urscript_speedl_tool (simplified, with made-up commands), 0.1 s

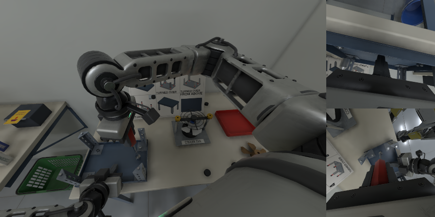R -103 299 168, 0 100 0, -11 0 -99, 29. L -195 481 134, -5 70 72, -100 0 -7, 0. Base. Head -26 46. Camera 500, 0 72 70, 100 0 0

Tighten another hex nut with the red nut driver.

right: speedl(in_tool([-0.030, -0.130, 0.006, -0.01, 0.00, 0.18]), a=5)
right: rq_move(255)
left: speedl(in_tool([0.000, 0.000, 0.000, 0.00, 0.00, 0.00]), a=5)
left: rq_move(255)
set_base([0.000, 0.000, 0.00])
set_head([0.00, 0.00])
